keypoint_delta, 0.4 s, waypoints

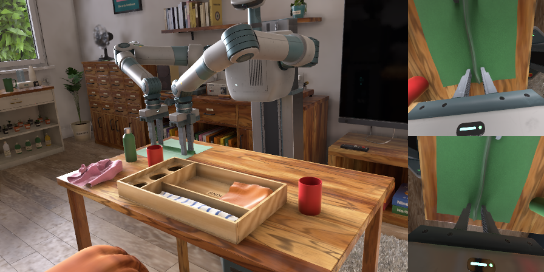R -236 447 1447, 0 100 0, -64 0 -77, 30. L -96 447 1326, 0 100 0, 64 0 77, 29. Base. Camera 460, -2 28 96, 100 6 0

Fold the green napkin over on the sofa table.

R500503500496499495503499504 L500503499498500496504500503 B500500500
